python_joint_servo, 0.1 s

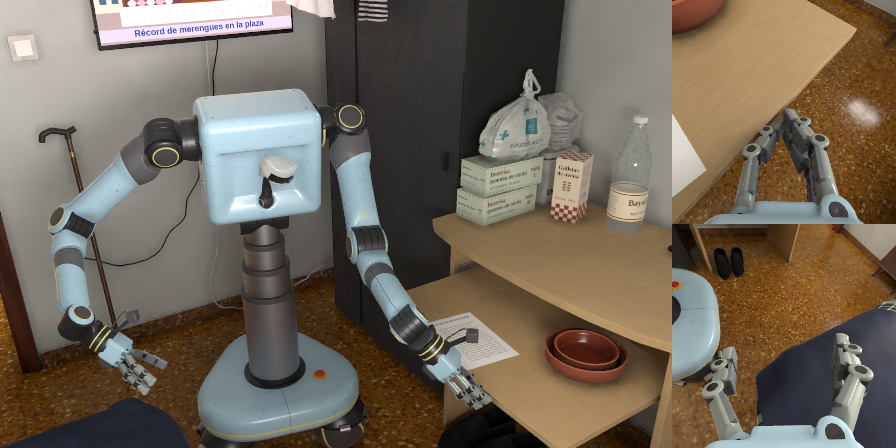R joints -17 50 97 108 -52 71, 358 -330 -29, 35 72 -59, 93 -25 25, 104. L joints 44 -3 52 -44 -64 -114, 697 338 -13, 43 57 -70, 80 -60 0, 0. Torso joints 255. Camera 1650 -243 876, -88 25 -40, 28 96 -3
right.servo_j([-0.304, 0.873, 1.701, 1.877, -0.904, 1.243])
right.gripper.move(0.104)
left.servo_j([0.773, -0.061, 0.912, -0.767, -1.113, -1.981])
left.gripper.move(0.000)
torso.move(0.255)

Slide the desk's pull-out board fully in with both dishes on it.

right.servo_j([-0.305, 0.873, 1.702, 1.877, -0.903, 1.244])
left.servo_j([0.754, -0.042, 0.940, -0.753, -1.107, -1.994])
